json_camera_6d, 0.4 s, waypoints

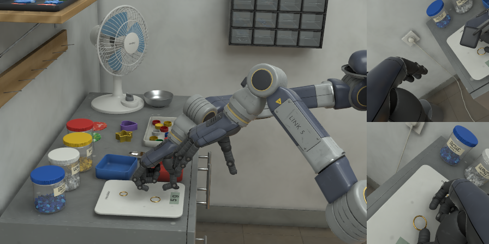R -71 179 1265, -1 98 21, -99 1 -13, 20, tips 17 23 106, 17 72 108, 6 43 74, -10 40 66, -22 39 59. L 49 101 1071, -2 93 37, 100 4 -4, 96, tips 15 12 123, 21 -106 124, 4 -106 125, -13 -107 122, -28 -104 102. Camera 1481, 2 -93 -37
{"right": {"position": [-0.071, 0.179, 1.265], "rotation": [0.128, 0.211, -0.969, -0.992, 0.014, -0.128], "gripper": 0.020, "thumb": [0.017, 0.023, 0.106], "index": [0.017, 0.072, 0.108], "middle": [0.006, 0.043, 0.074], "ring": [-0.010, 0.040, 0.066], "little": [-0.022, 0.039, 0.059]}, "left": {"position": [0.049, 0.101, 1.071], "rotation": [0.050, -0.373, 0.927, 0.998, 0.040, -0.037], "gripper": 0.096, "thumb": [0.015, 0.012, 0.123], "index": [0.021, -0.106, 0.124], "middle": [0.004, -0.106, 0.125], "ring": [-0.013, -0.107, 0.122], "little": [-0.028, -0.104, 0.102]}}

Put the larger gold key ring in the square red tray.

{"right": {"position": [-0.074, 0.207, 1.275], "rotation": [0.136, 0.203, -0.970, -0.991, 0.019, -0.135], "gripper": 0.020, "thumb": [0.017, 0.022, 0.106], "index": [0.017, 0.072, 0.108], "middle": [0.006, 0.043, 0.075], "ring": [-0.010, 0.040, 0.066], "little": [-0.021, 0.039, 0.059]}, "left": {"position": [0.049, 0.101, 1.071], "rotation": [0.050, -0.372, 0.927, 0.998, 0.040, -0.037], "gripper": 0.096, "thumb": [0.015, 0.012, 0.123], "index": [0.021, -0.106, 0.124], "middle": [0.004, -0.106, 0.125], "ring": [-0.013, -0.107, 0.122], "little": [-0.028, -0.104, 0.102]}}
